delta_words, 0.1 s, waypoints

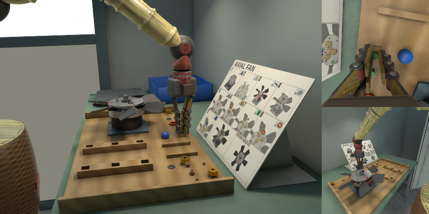R 64 345 928, -1 100 -1, -93 -1 -37, 11. Base. Camera 387, -1 28 96, 100 3 0

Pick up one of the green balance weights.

R up 50 away 10 tipaway 0 close 5 B500500500
